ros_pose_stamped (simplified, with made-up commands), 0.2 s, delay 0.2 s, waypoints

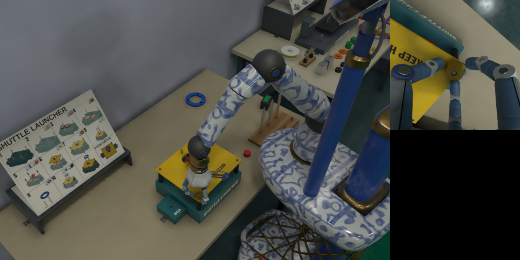R 206 423 903, -1 0 -100, -26 97 0, 37, tips 0 -27 147, 23 13 147, -23 14 146. Base. Camera -418 936 2022, 56 -44 -70, -62 -78 0
pose: {position: {x: 0.2063, y: 0.4226, z: 0.9025}, orientation: {x: 0.132, y: -0.991, z: 0.001, w: 0.004}}
gripper: {position: 0.0372}
thumb: {thumb_x: 0.0000, thumb_y: -0.0266, thumb_z: 0.1468}
index: {index_x: 0.0231, index_y: 0.0129, index_z: 0.1466}
middle: {middle_x: -0.0230, middle_y: 0.0135, middle_z: 0.1463}
base: {forward: 0.0000, left: 0.0000, turn_left: 0.000}

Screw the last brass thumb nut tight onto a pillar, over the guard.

pose: {position: {x: 0.2065, y: 0.4220, z: 0.9021}, orientation: {x: 0.548, y: -0.837, z: 0.002, w: 0.004}}
gripper: {position: 0.0370}
thumb: {thumb_x: 0.0000, thumb_y: -0.0261, thumb_z: 0.1468}
index: {index_x: 0.0236, index_y: 0.0135, index_z: 0.1465}
middle: {middle_x: -0.0231, middle_y: 0.0136, middle_z: 0.1463}
